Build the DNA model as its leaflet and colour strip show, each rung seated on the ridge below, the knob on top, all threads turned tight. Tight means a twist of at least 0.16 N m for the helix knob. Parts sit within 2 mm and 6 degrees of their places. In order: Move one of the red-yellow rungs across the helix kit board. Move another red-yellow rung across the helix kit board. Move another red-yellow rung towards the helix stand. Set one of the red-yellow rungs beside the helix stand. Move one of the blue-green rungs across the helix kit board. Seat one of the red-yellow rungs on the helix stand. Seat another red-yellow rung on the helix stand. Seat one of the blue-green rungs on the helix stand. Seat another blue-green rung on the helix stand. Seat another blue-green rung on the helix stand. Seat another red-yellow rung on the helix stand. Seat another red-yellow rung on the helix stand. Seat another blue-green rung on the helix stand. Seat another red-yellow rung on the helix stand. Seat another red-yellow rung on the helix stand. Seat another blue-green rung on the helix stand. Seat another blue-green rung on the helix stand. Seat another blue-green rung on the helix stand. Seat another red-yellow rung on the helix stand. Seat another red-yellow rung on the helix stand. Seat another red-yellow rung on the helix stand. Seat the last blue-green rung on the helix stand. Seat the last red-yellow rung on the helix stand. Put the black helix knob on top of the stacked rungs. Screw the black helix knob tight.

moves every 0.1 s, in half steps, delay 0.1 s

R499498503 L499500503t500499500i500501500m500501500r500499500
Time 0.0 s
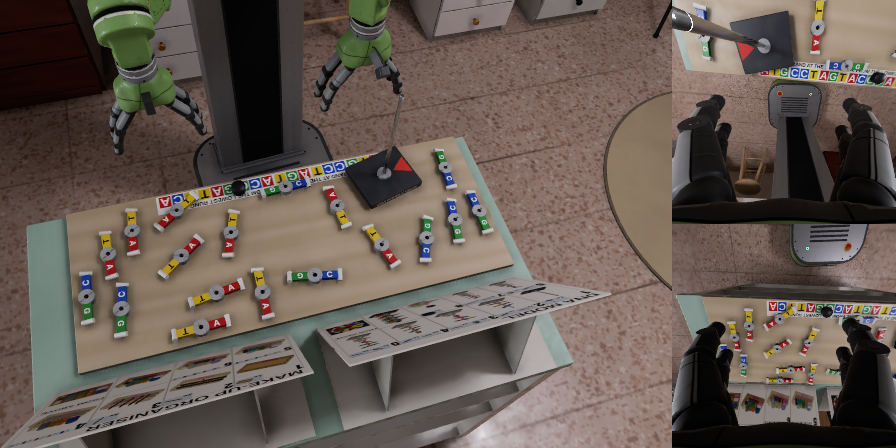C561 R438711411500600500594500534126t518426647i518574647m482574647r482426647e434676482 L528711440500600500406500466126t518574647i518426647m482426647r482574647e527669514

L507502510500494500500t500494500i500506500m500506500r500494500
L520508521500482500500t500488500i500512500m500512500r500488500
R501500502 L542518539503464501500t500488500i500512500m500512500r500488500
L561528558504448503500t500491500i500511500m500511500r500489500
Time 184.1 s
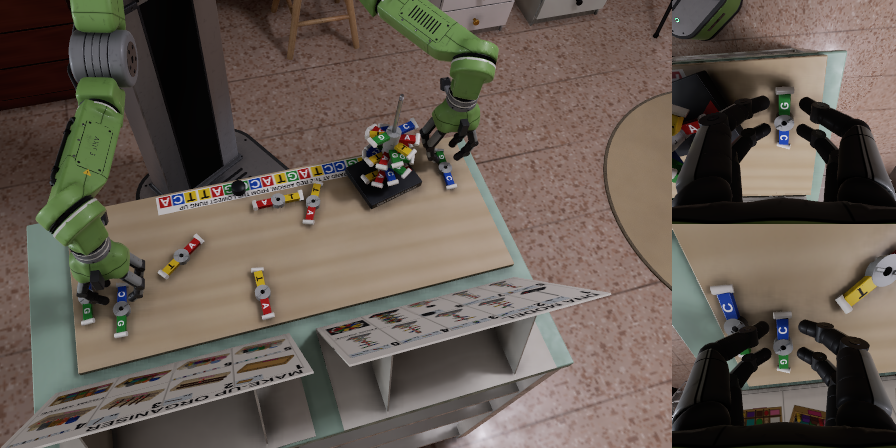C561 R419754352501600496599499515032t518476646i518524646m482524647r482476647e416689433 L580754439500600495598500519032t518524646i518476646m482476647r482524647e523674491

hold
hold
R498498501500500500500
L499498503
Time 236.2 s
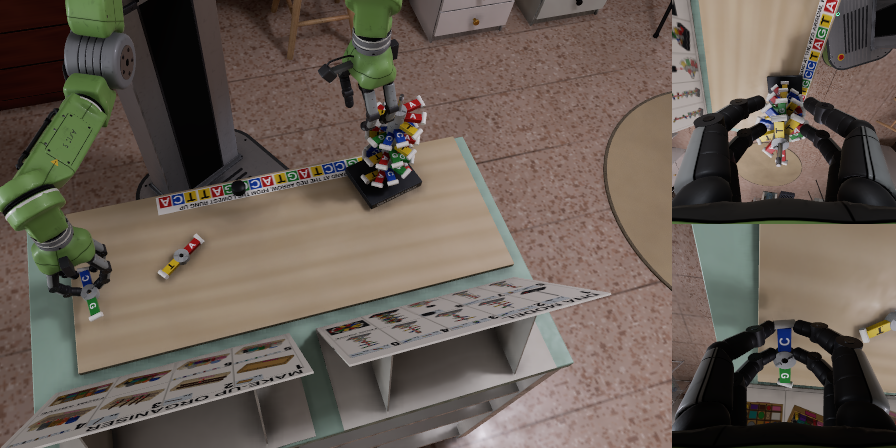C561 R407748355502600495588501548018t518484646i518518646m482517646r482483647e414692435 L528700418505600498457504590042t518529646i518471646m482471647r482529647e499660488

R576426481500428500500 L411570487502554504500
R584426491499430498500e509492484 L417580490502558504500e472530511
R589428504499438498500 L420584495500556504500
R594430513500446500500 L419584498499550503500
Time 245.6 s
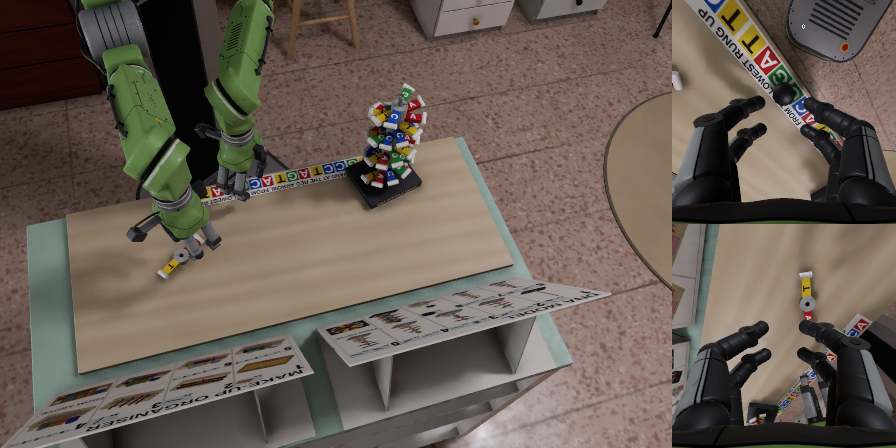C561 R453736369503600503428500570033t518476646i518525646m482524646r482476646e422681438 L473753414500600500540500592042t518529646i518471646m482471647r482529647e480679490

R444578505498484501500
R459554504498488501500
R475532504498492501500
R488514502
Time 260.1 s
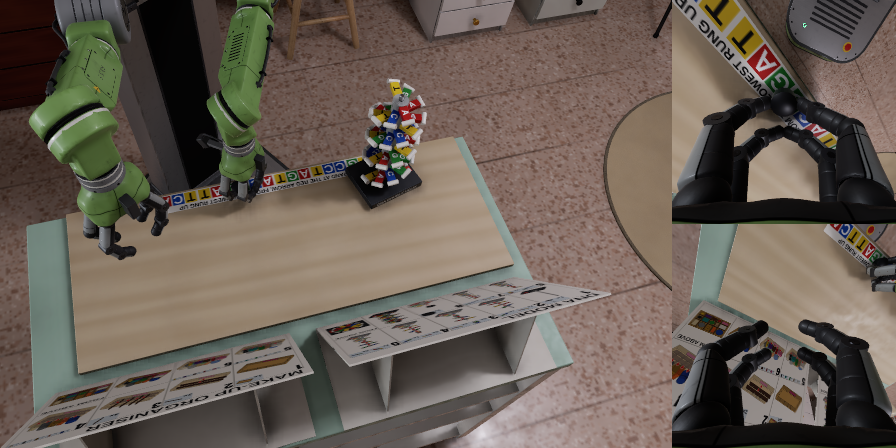C561 R440702354504600498568499574033t519476646i518524647m482524647r482476646e421662428 L473760413500600500540500592024t518520646i518480646m482494642r482506642e480681489

R484500495498498501500
R494496501
hold
R499498503
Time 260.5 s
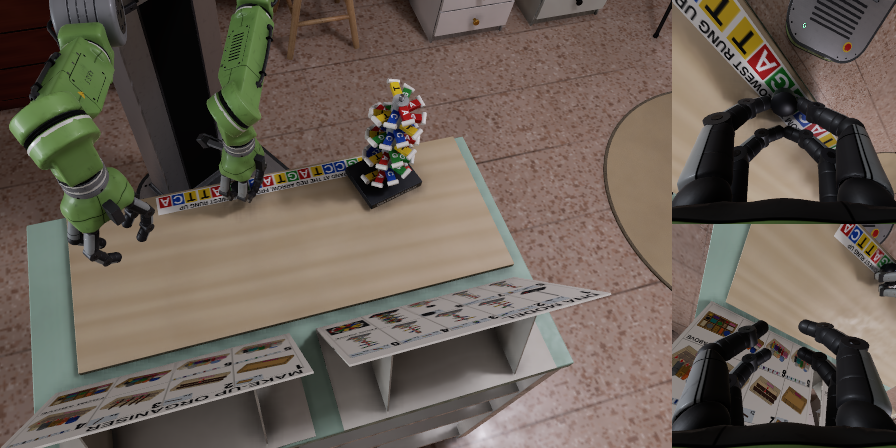C561 R434702352504600497566499575033t519476646i518524647m482524647r482476646e420661427 L473760413500600500540500592024t518520646i518480646m482494642r482506642e480681489

hold
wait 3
R502498504
hold
R500498504
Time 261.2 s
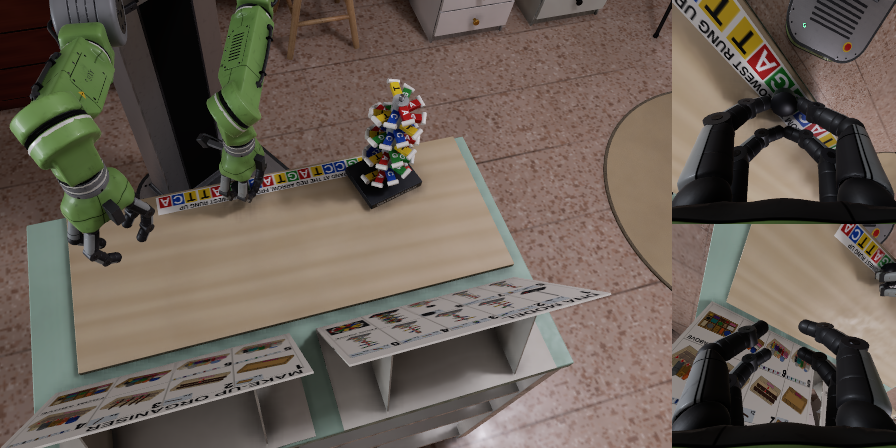C561 R435702352504600497567500575033t519476646i518524647m482524647r482476646e420661427 L473760413500600500540500592024t518520646i518480646m482494642r482506642e480681489

hold
hold
L501480502
L501456502
L504426500500494500500
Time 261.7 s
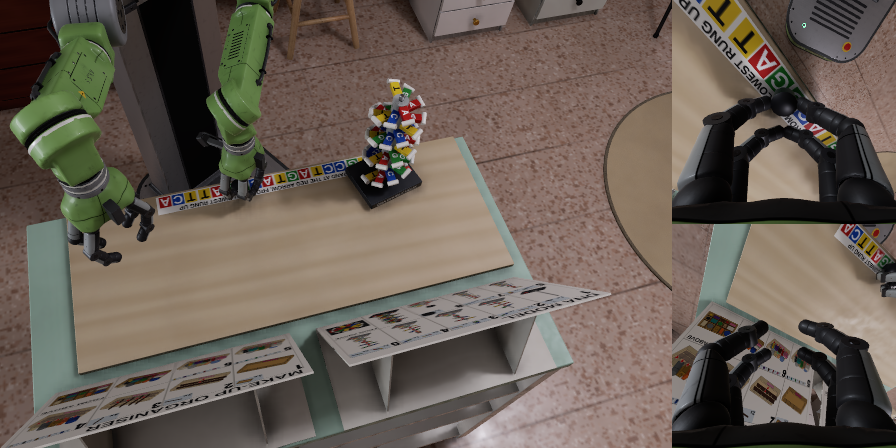C561 R434702352504600497567500575033t519476646i518524647m482524647r482476646e420661427 L473758413500600500540500592024t518520646i518480646m482494642r482506642e480681489

L509402500500488500500
L511388499500486500500
L511386499500486500500
L512384498503484501500
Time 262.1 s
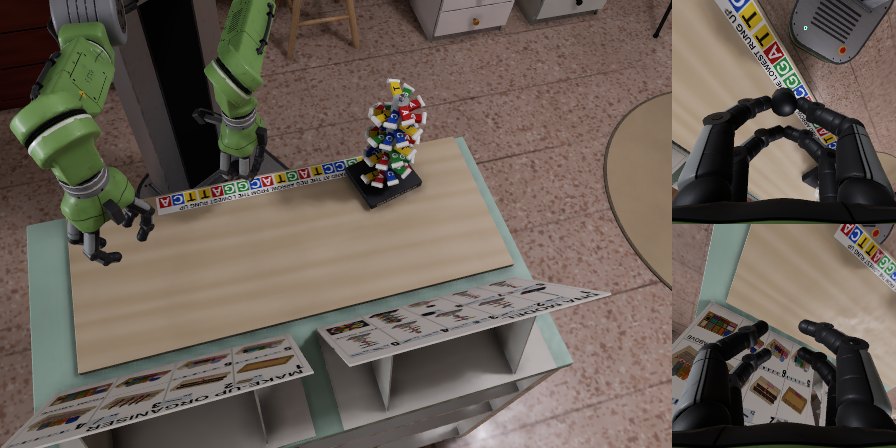C561 R434702352504600497567500575033t519476646i518524647m482524647r482476646e420661427 L475737413500600499532501595024t518520646i518480646m482494642r482506642e481677491

L518384499503480501500
L528386501502474499500
L540392506502466499500
L554400512503456501500
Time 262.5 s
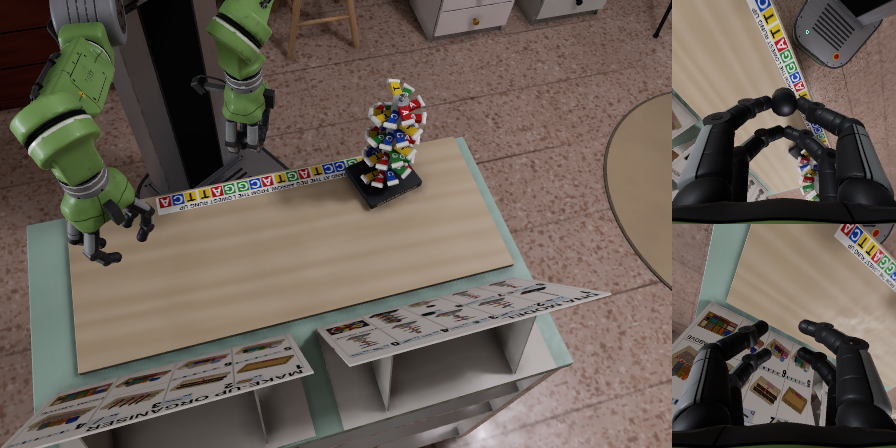C561 R434702352504600497567500575033t519476646i518524647m482524647r482476646e420661427 L479714413500600499517501599024t518520646i518480646m482494642r482506642e482670489

L568410516503448501500
L584426520502440499500
L597440525502434499500
L604456528502428499500
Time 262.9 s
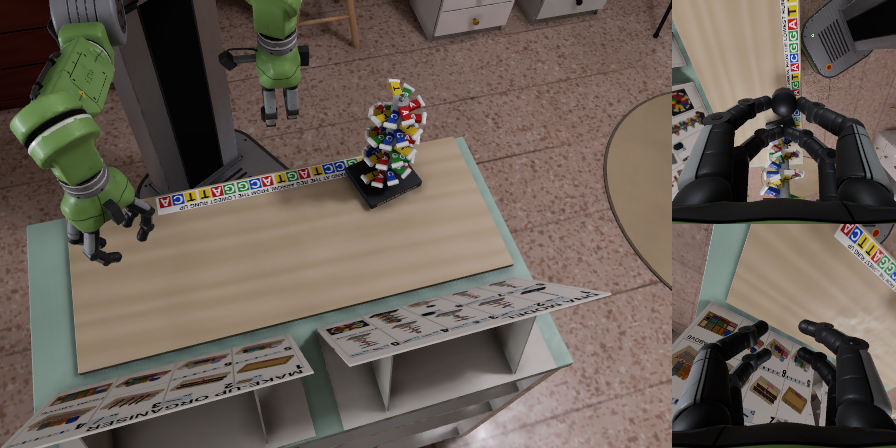C561 R434702352504600497567500575033t519476646i518524647m482524647r482476646e420661427 L494697416500600499478501598024t518520646i518480646m482494642r482506642e487661489

L609472530502426499500
L612482530502426499500
L611488533502426499500
L611492533502426499500
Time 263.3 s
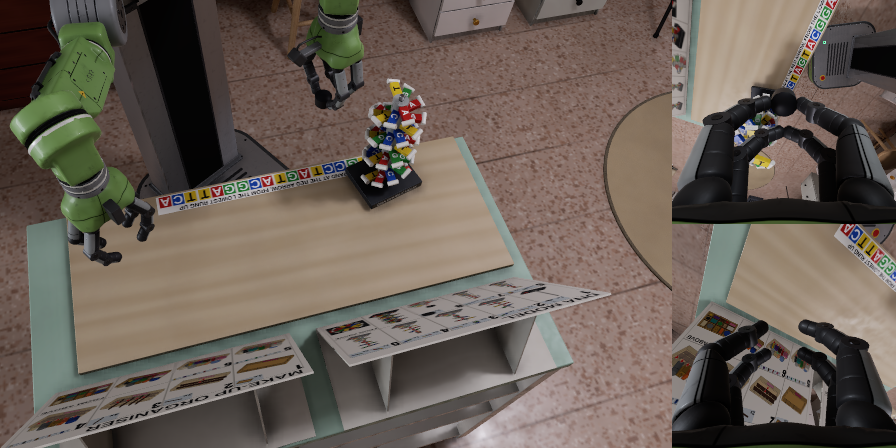C561 R435702352504600497567500575033t519476646i518524647m482524647r482476646e420661427 L517691422500600500431500573024t518520646i518480646m482494642r482506642e494657490

L608494532500426500500
L603492531499430498500
L595492528501438497500
Re502502499 L566500521501456497500e529492498
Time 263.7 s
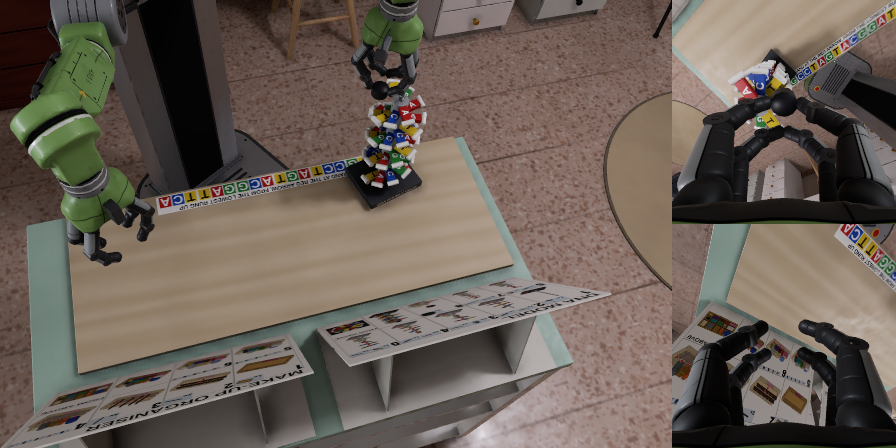C561 R435702352504600497567500575033t519476646i518524647m482524647r482476646e420661427 L540690428499600500404500529024t518520646i518480646m482494642r482506642e503655490

L534508513499476498500
R499498503 L513508507499490498500
L502504504
hold
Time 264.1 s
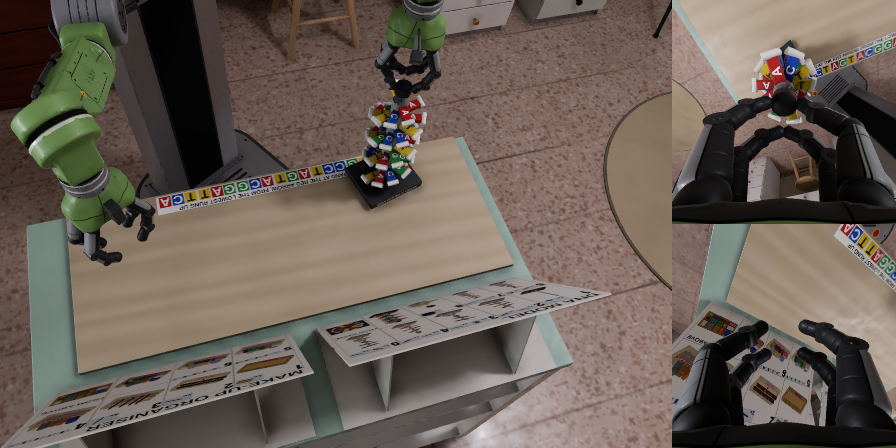C561 R435702352504600497567500575033t519476646i518524647m482524647r482476646e420661427 L547691430500600500401500512024t518520646i518480646m482494642r482506642e507655490

hold
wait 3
L500500504
hold
L500498504
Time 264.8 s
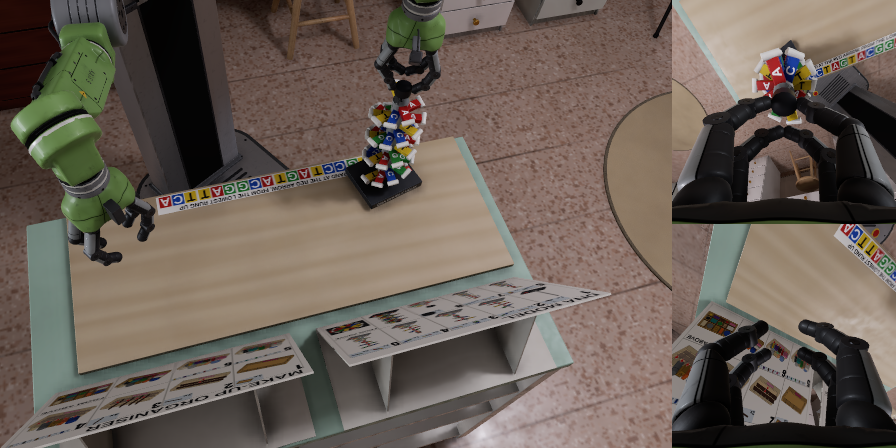C561 R435702352504600497567500575033t519476646i518524647m482524647r482476646e420661427 L547691430500600500401500513024t518520646i518480646m482494642r482506642e507655490

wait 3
L501500502t500482492i499525490m500510495r500489495
L501502502m500511494
L499504503r500489494
L499506503i499526489
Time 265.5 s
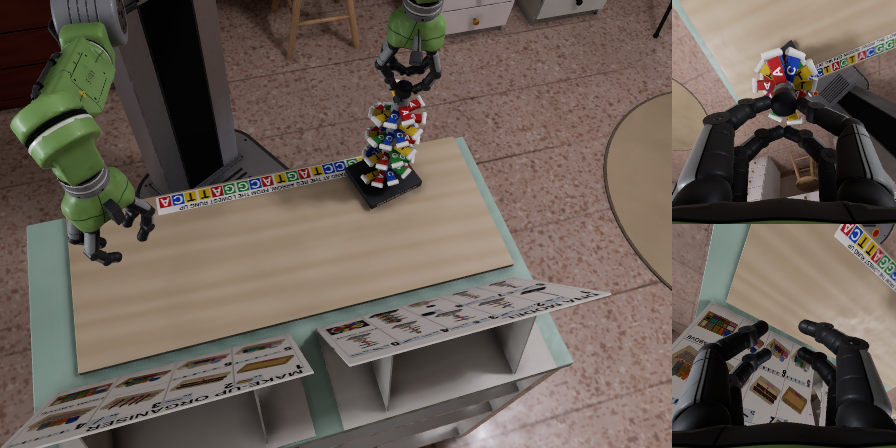C561 R435702352504600497567500575033t519476646i518524647m482524647r482476646e420661427 L547692430500600500401500513024t518519646i518479646m482494642r482506642e507656490

L499508503i499526489
L499506503i499526489
hold
L502502504500508500500
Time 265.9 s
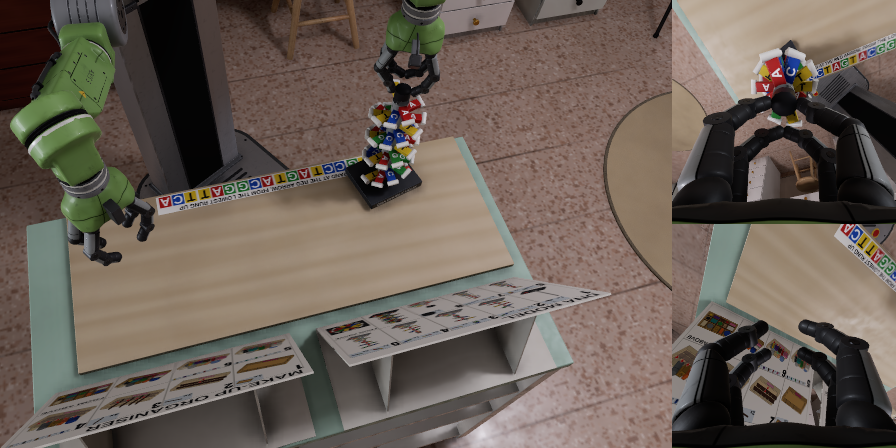C561 R434702352504600497567500575033t519476646i518524647m482524647r482476646e420661427 L547693430500600500401500513023t518519646i518480646m482494642r482505642e507657490

L507502501500546500500
L513502500500588500500
L516502496500612500500
L514502492500616500500
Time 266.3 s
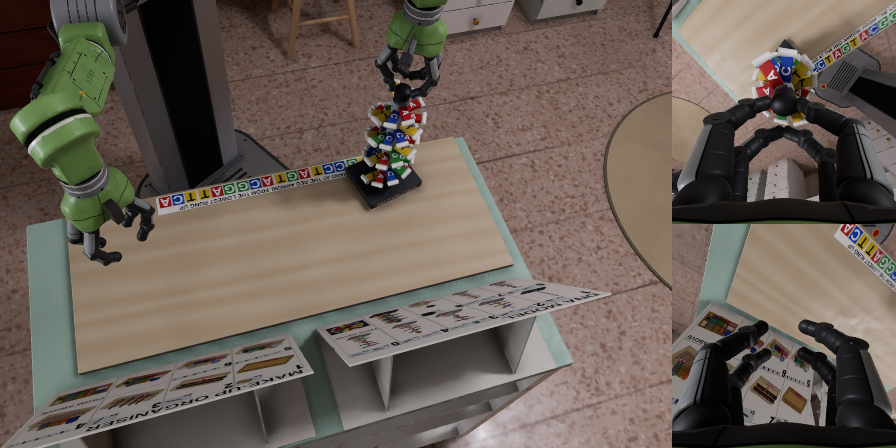C561 R434702352504600497567500575033t519476646i518524647m482524647r482476646e420661427 L548693429500600500406500534023t518519646i518480646m482494642r482505642e507656490

L510502490500616500500
L508502486500616500500
L504502486500616500500
L500502487500616500500
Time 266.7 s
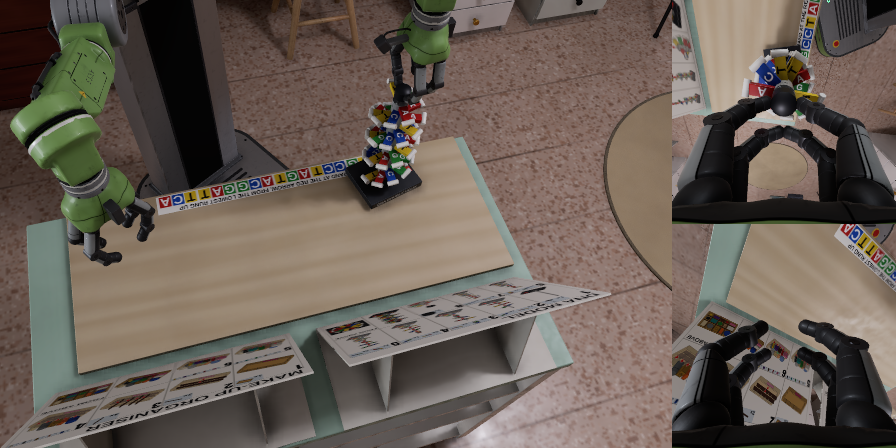C561 R435702352504600497567500575033t519476646i518524647m482524647r482476646e420661427 L551693427500600500472500596023t518519646i518480646m482494642r482505642e509651488

L497502486500616500500
L492502486499616498500
L489502488499616498500
L486502492500616500500
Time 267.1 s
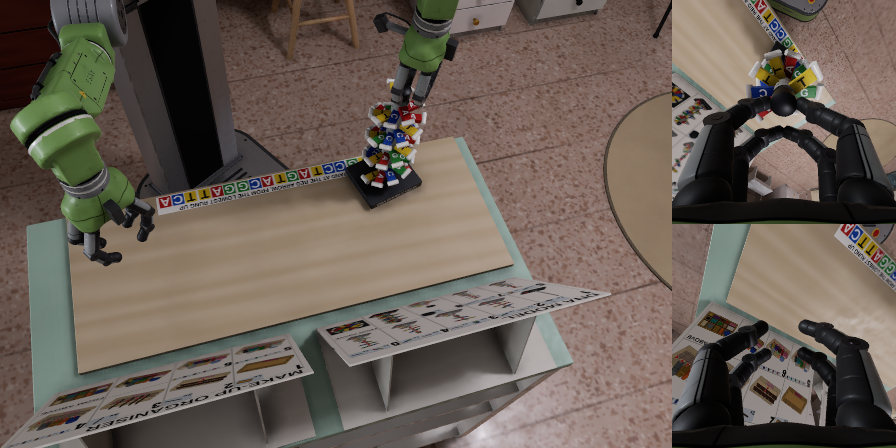C561 R435702352504600497567500575033t519476646i518524647m482524647r482476646e420661427 L550693423500600500552500585023t518519646i518480646m482494642r482505642e509647486

L484502495500614500500e495498496
L482502496500616500500e493506499
L480502502500616500500e492508502
L481502506500616500500e491508505
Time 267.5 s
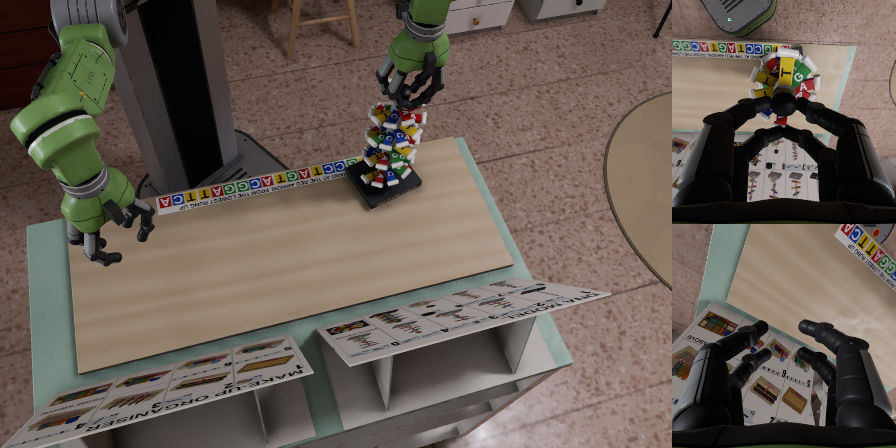C561 R435702352504600497567500575033t519476646i518524647m482524647r482476646e420662427 L547693421500600500598500519023t518519646i518480646m482494642r482505642e508645486

L482502510498614501500e490508507
L484502513498614501500e491510509
L486502517500616500500e491512509
L487502518500616500500
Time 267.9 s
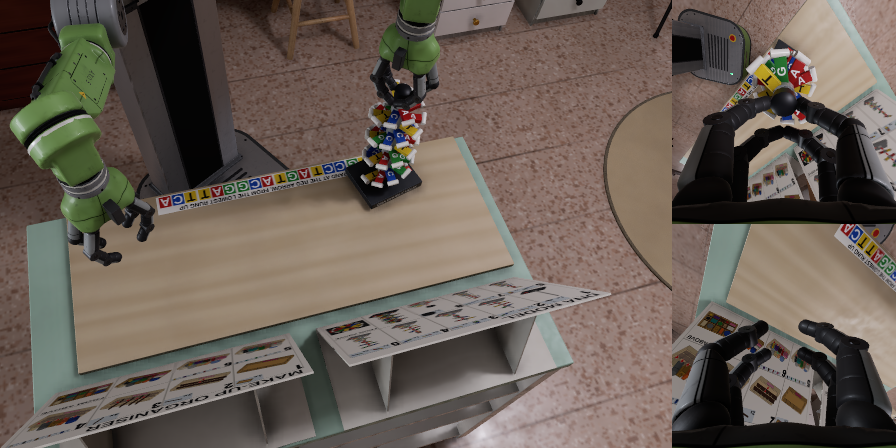C561 R434702352504600497567500575033t519476646i518524647m482524647r482476646e420662427 L544693421500600500580500440023t518519646i518480646m482494642r482505642e506646487

L491502521500616500500
L496502522500616500500
L499502523500614500500
L502502521500614500500
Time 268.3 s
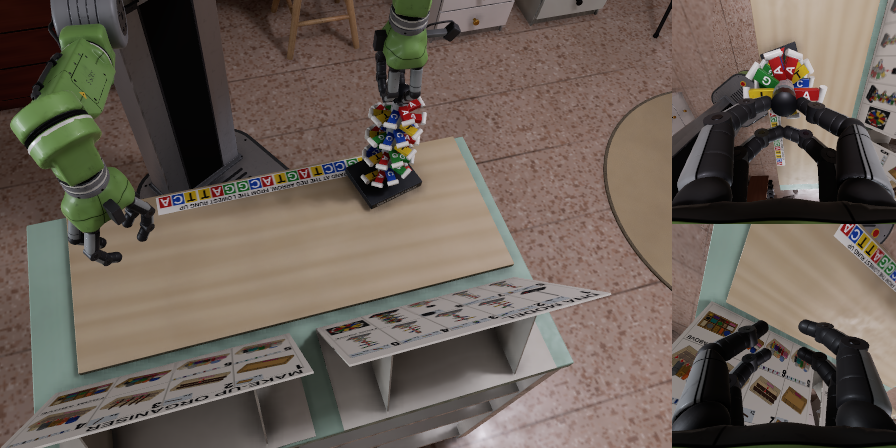C561 R435702352504600497567500575033t519476646i518524647m482524647r482476646e420662427 L542693425500600500508500400023t518519646i518480646m482494642r482505642e504645491

L507502521500614500500
L510502519501616502500
L513502516501616502500
L514502513500608500500
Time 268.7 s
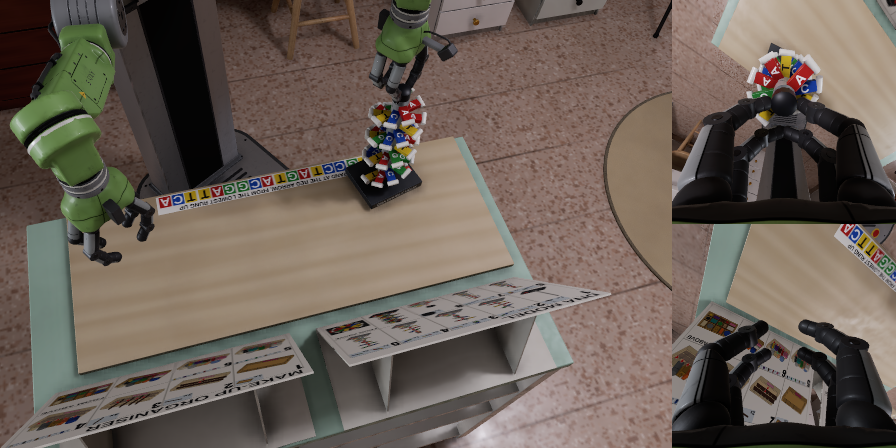C561 R434702352504600497567500575033t519476646i518524647m482524647r482476646e420662426 L543694428500600500431500427023t518519646i518480646m482494642r482505642e503646493

L510498510500568500500
L504494507
L500494504
L500494504500500500500
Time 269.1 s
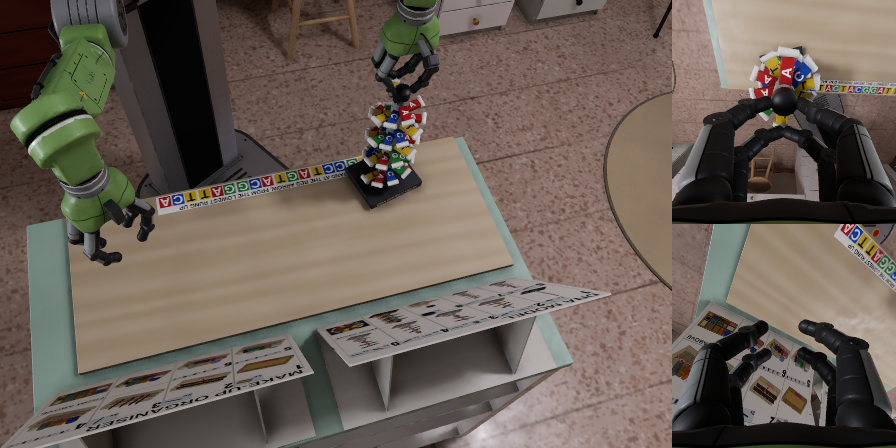C561 R435702352504600497567500575033t519476646i518524647m482524647r482476646e420662426 L545693430500600500404500470023t518519646i518480646m482494642r482505642e504646493

hold
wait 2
Lt500486495i499520493m500509496r500492496
Lt500495499i500507498m500503499r500497499
Lt500501500i500499500m500499500r500501500
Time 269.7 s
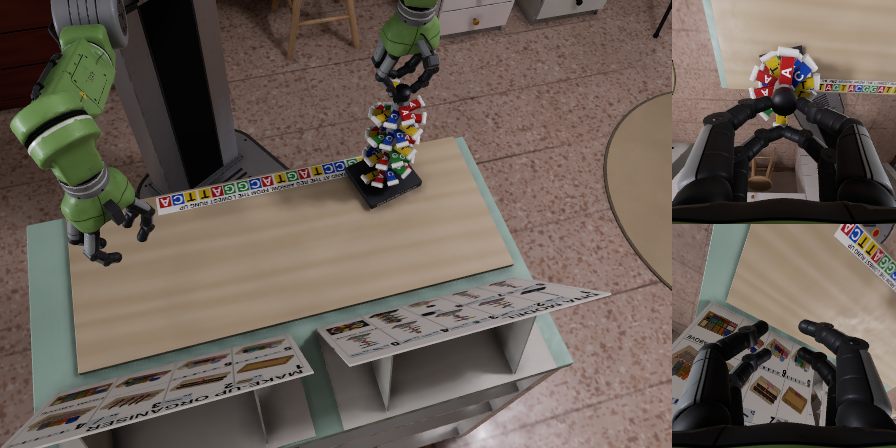C561 R435702352504600497567500575033t519476646i518524647m482524647r482476646e420662427 L545693430500600500404500471024t518520646i518480646m482494642r482506642e504646493

Lt500501500i500499500m500499500r500501500
Lt500501500i500498500m500498500r500502500
Lt500501500i500498500m500498500r500502500
Lt500503499i500496499m500496500r500504500
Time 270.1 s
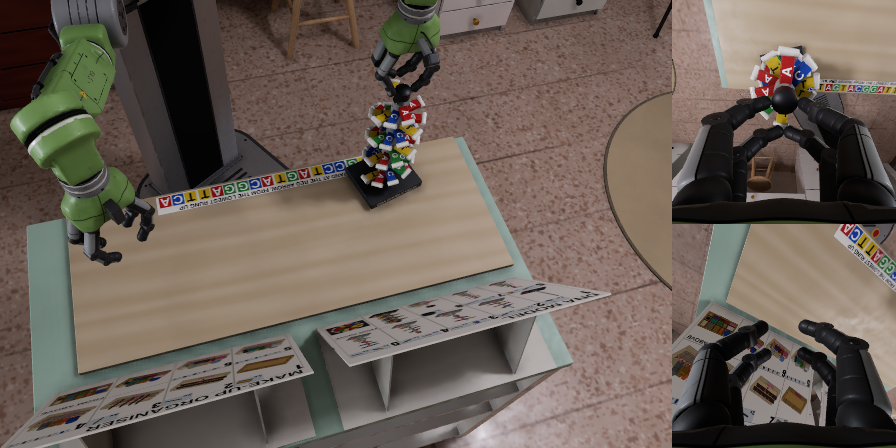C561 R435702352504600497567500575033t519476646i518524647m482524647r482476646e420662427 L545693430500600500404500470029t518522647i518477647m482492642r482508642e504646493

Lt500504499i500497500r500503500
Lt500502500i500499500m500494501r500505501
Lm500490503r500510503
Re502498499 L498500501500492500500m500489503r500511503e503512496
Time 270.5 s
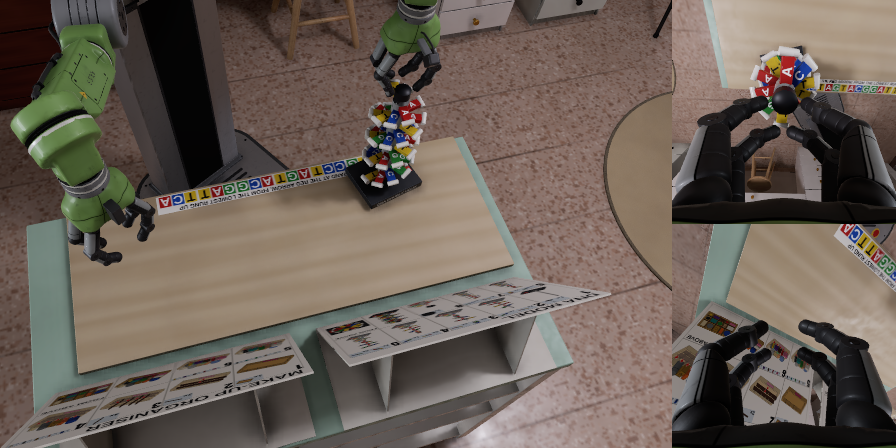C561 R435702352504600497567500575033t519476646i518524647m482524647r482476646e420662426 L545693430500600500404500470035t518526646i518475646m482488643r482512642e504646493

L493504499500452500500m500490503r500510503
L488506495500410500500r500507502
L486504492500388500500m500496501
L487502489500384500500
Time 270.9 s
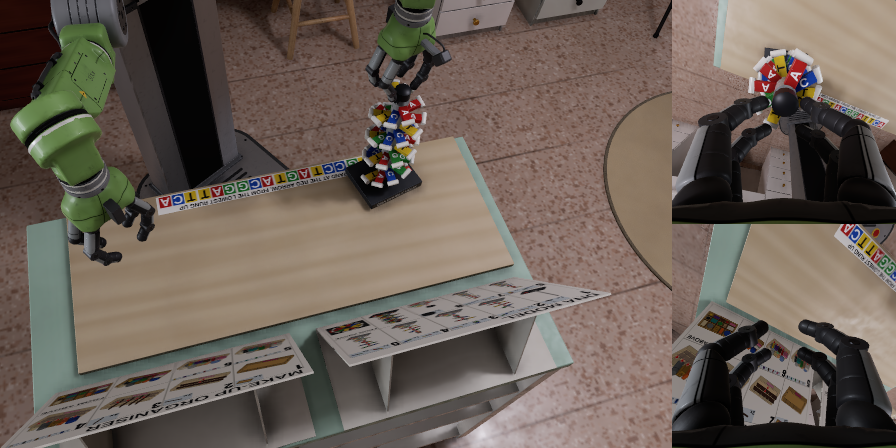C561 R435702352504600497567500575033t519476646i518524647m482524647r482476646e420662427 L544694429500600500426500433034t518525647i518475646m482477646r482523646e504649492

L491500487500384500500
L495500487500384500500e503510485
L499498485500384500500e504498486
L501498486500384500500e504492486
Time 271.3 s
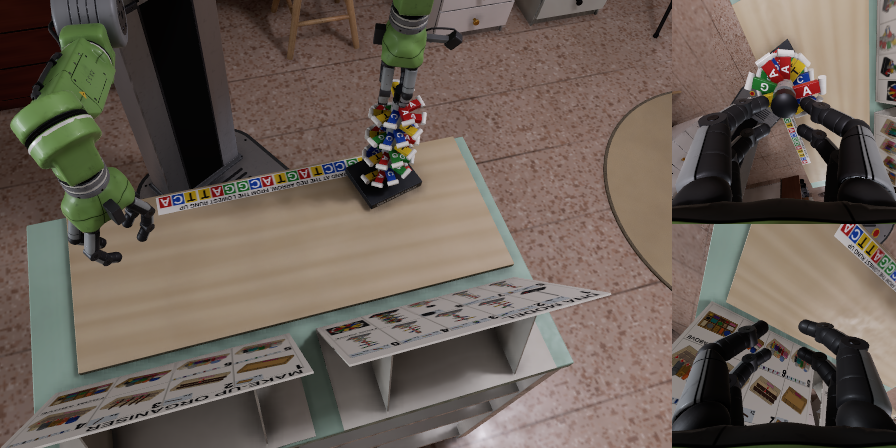C561 R435702352504600497567500575033t519476646i518524647m482524647r482476646e420662427 L542694425500600500501500400034t518525647i518475646m482476646r482524646e505653489

L507498487500384500500e506496485
Re501498497 L509500488500384500500e509504484
L513498491499384498500
L514498492499384498500e509502488
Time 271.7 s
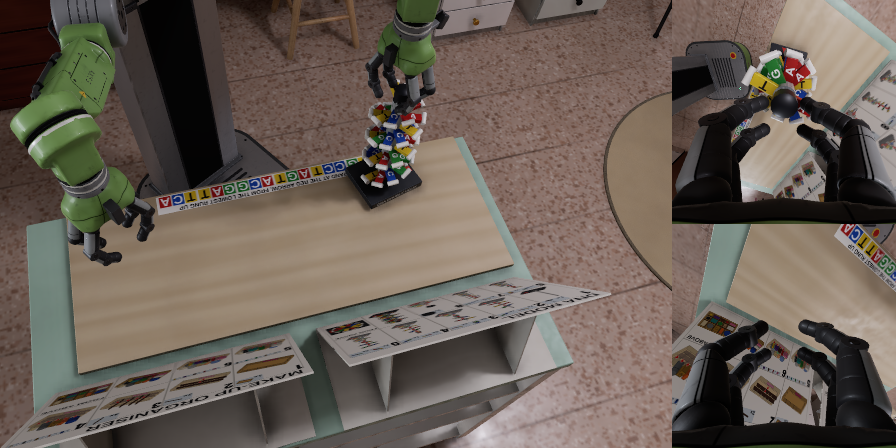C561 R435702352504600497567500575033t519476646i518524647m482524647r482476646e420662427 L544694422500600500575500434034t518525647i518475646m482475646r482524646e506653486

L517498498500384500500e509494491
L516498500500384500500e511494494
L516498505500384500500e509502495
Re501500497 L516500509500384500500e510506497
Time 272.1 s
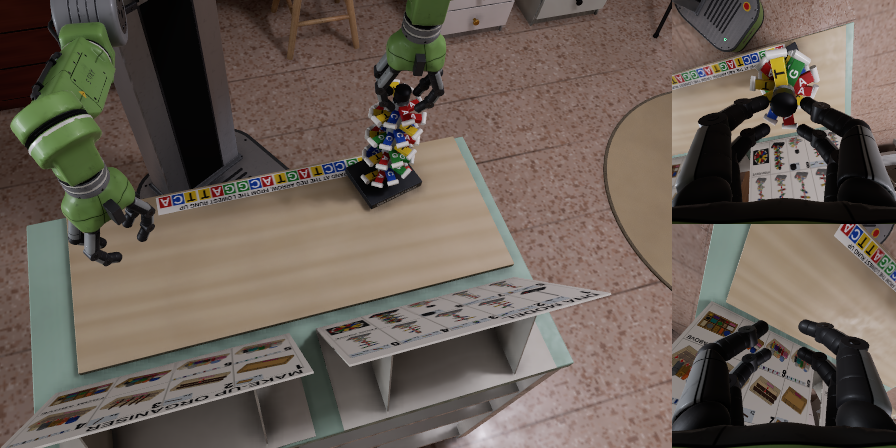C561 R435702352504600497567500575033t519476646i518524647m482524647r482476646e420661427 L547694421500600500599500512034t518525647i518475646m482475646r482524646e508653484

L516500512500384500500e508502502
L514498513499384498500e505498504
L511498517500384500500e502498508
Re503506496 L508498519500384500500e503500510
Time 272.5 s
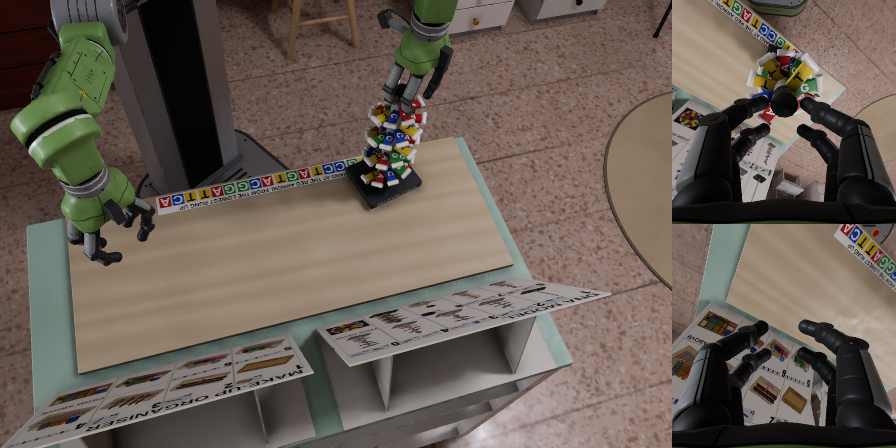C561 R435702352504600497567500575033t519476646i518524647m482524647r482476646e420661427 L550694423500600500557500582034t518525647i518475646m482475646r482524646e510653485

L504498520500384500500e498500513
L501500522500384500500e494502515
L497498520500384500500e494502515
L493500520500384500500e493504513
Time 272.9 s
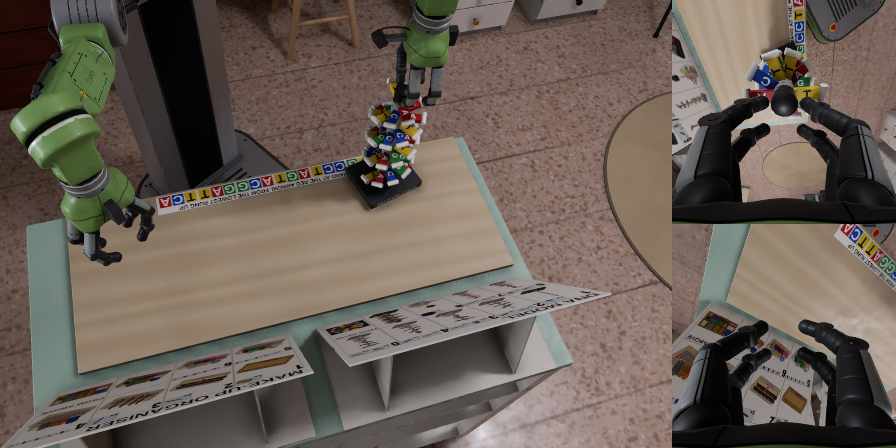C561 R435702352504600497567500575033t519476646i518524647m482524647r482476646e420662427 L551694426500600500476500597034t518525647i518475646m482475646r482524646e509653487

L489498517500384500500e492504511
L486500517500384500500e491508509
L483500511500384500500
L484500509500392500500t500497500i500502500m500502500r500498500
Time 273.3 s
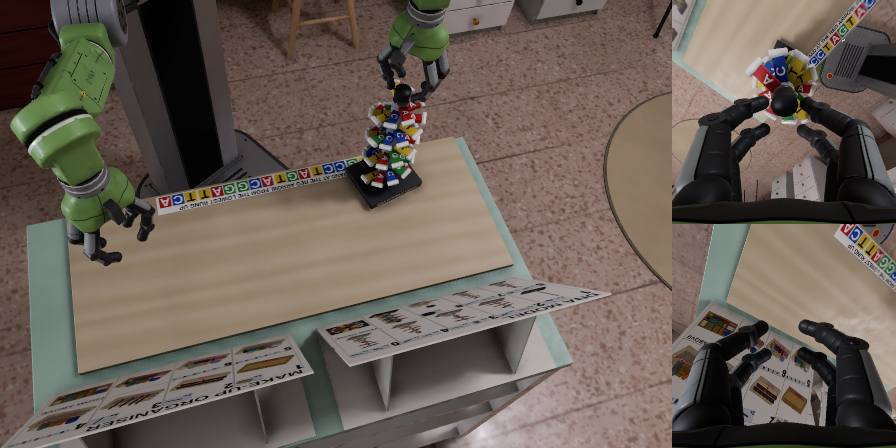C561 R435702352504600497567500575033t519476646i518524647m482524647r482476646e420662427 L549694429500600500411500547034t518525647i518475646m482475646r482524646e507654490

L489498506500430500500t500495500i500505500m500504500r500496500
Lt500495500
Lt500495500i500505500m500504500r500496500
Lt500501500i500500499m500504500r500496500
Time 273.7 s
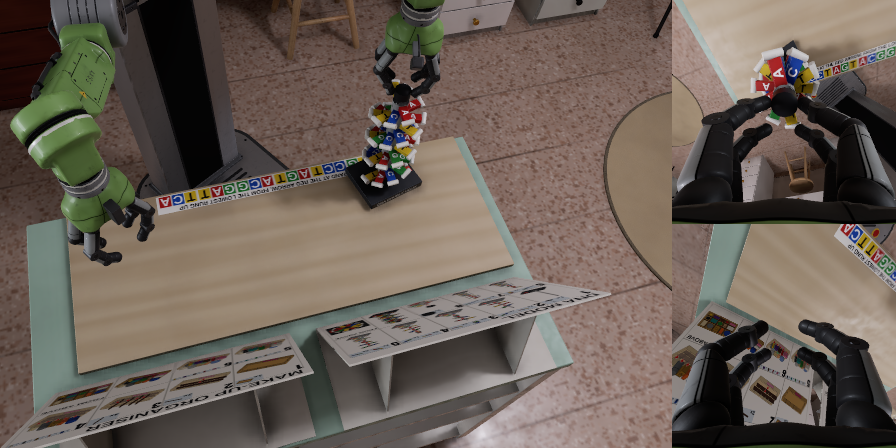C561 R435702352504600497567500575033t519476646i518524647m482524647r482476646e420662427 L547694430500600500400500507027t518522647i518478647m482479646r482521646e506657491

Lt500501500i500499500m500504501r500496501
Lt500494498i500507498m500505499r500495499
Lt500486496i500518495m500513495r500487495
Lt500480492i500527489m500522489r500478489
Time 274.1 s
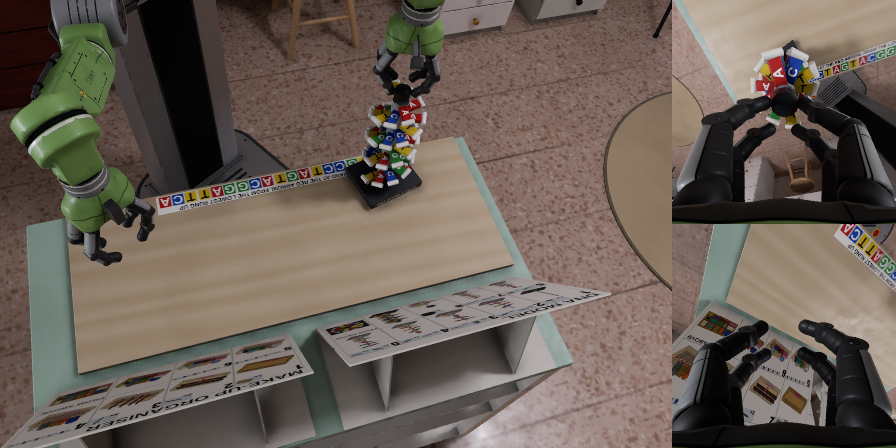C561 R435702352504600497567500575033t519476646i518524647m482524647r482476646e420662427 L547694430500600500400500507026t518521647i518479646m482484646r482516646e506657490

Lt500480492i500527488m500520490r500480490
L501498502500506500500t500479492i500528488
L507496501500546500500m500512495r500488495
L512496498498588501500
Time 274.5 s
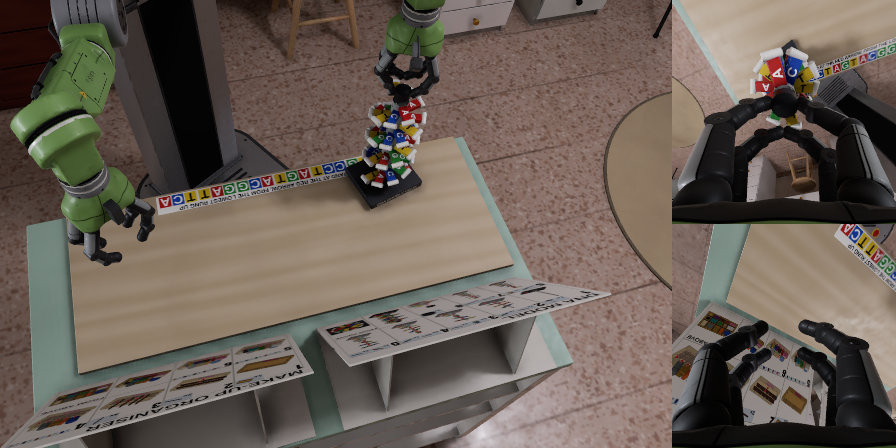C561 R435702352504600497567500575033t519476646i518524647m482524647r482476646e420662427 L547694430500600501401500512022t518519646i518481646m482494641r482505641e506657490

L515496494498610501500
L514496492498614501500t500481492i500526489m500510495r500490495
Re501502497 L512496489499616498500t500483493i500524490m500508496r500492496e505468493
L508496486499616498500t500485494i500521492m500506497r500494497
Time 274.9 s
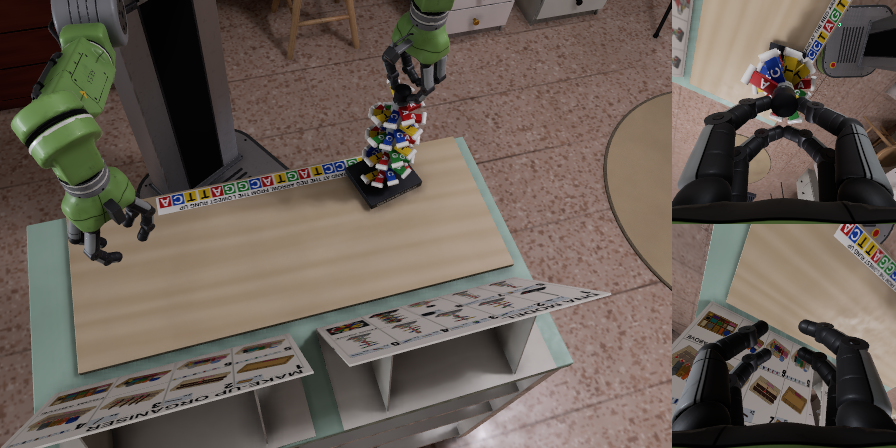C561 R435702352504600497567500575033t519476646i518524647m482524647r482476646e420662427 L550694428499600500439499579022t518519647i518481646m482494642r482505642e508653489

L503496485497614499500i500520493m500504498r500496498
L500496484498614501500t500486495i500519493
L497496486500614500500r500496498
L492496486500614500500m500504498
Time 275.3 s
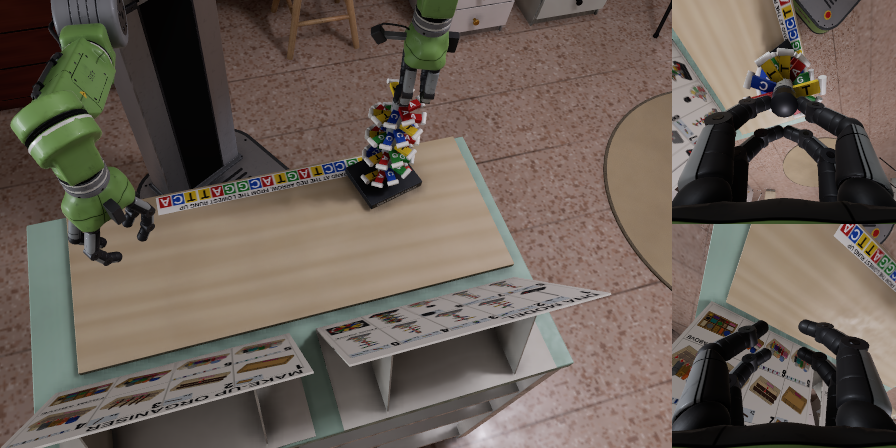C561 R435702352504600497567500575033t519476646i518524647m482524647r482476646e420662427 L551694424500600500518500598023t519519647i518480647m482494642r482506642e509648488

L489498488498616501500e500494491
L486498492498616501500t500487495i500519493m500503499r500497499e498502492
L484496495500614500500i500518493e496502493
L483496498500614500500e495500496
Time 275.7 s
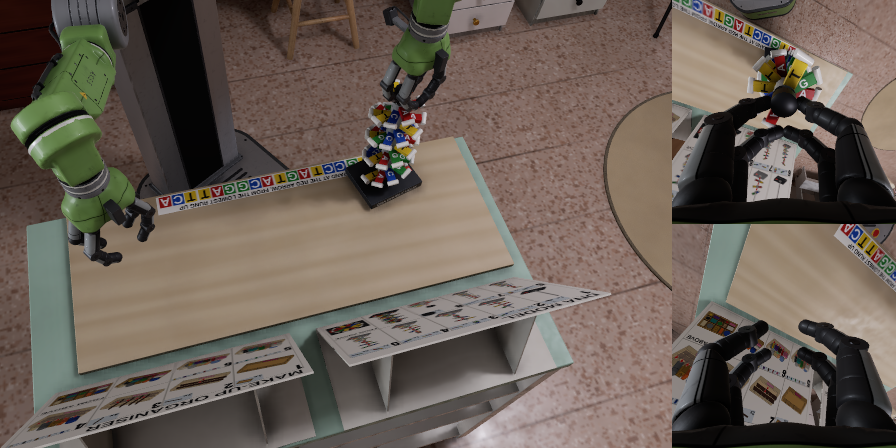C561 R435702352504600497567500575033t519476646i518524647m482524647r482476646e420662427 L549694422500600500579500561023t519519647i518480647m482494642r482506642e508646486

L482498501500616500500e493502499
L482496505500616500500e492502502
L482496510500614500500e493504504
L483498511500614500500e492506507
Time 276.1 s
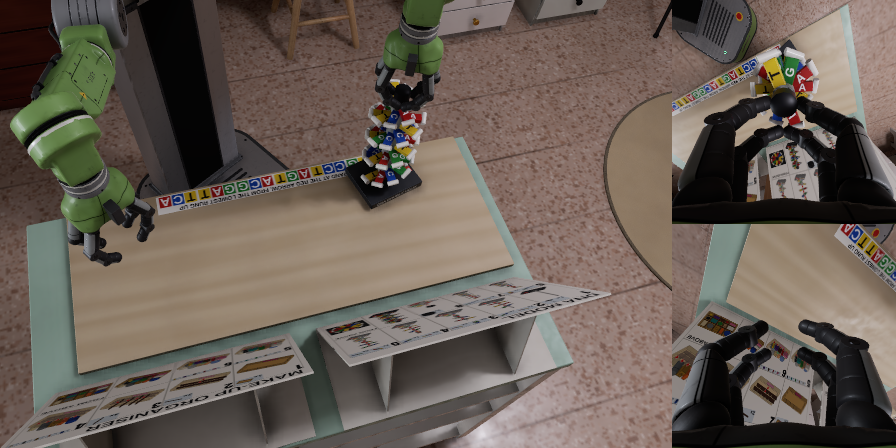C561 R434702352504600497567500575033t519476646i518524647m482524647r482476646e420662427 L545694421500600500596500472023t519519647i518480647m482493642r482506642e507646486

L485498515500616500500e493504508
L490496519500616500500e494506510
L493498520500614500500
L495498521500614500500
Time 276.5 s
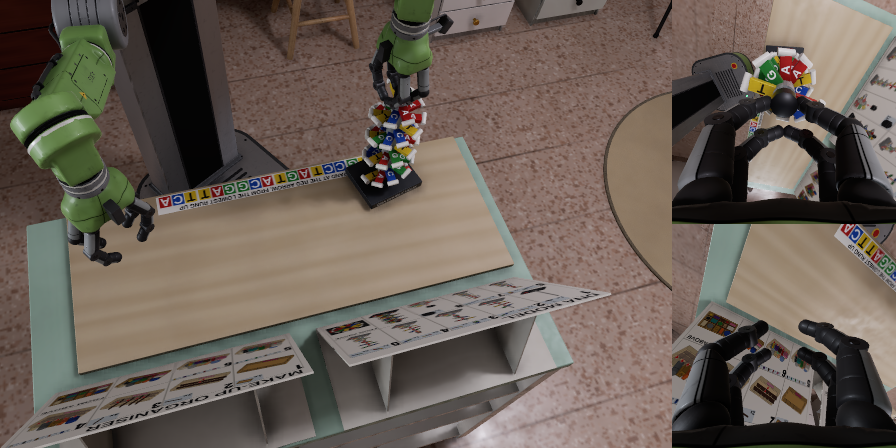C561 R434702352504600497567500575033t519476646i518524647m482524647r482476646e420662426 L542694423500600500544500410023t519519647i518480647m482493642r482506642e505648488

L501496522500616500500
L503496523500616500500
L507498521500614500500
L510498519500614500500
